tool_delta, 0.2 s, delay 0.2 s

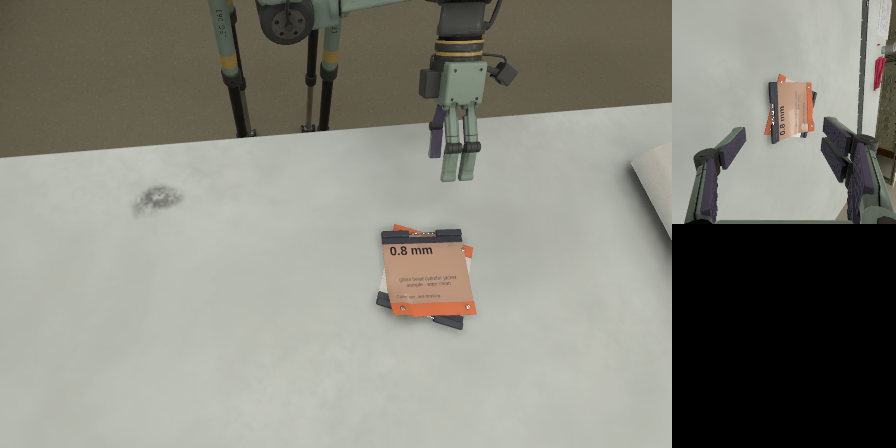R 222 487 316, 11 78 -62, 2 -62 -78, 90. Camera 626, 10 92 38, 99 -10 0

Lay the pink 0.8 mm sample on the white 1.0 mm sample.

R495497490495500500500
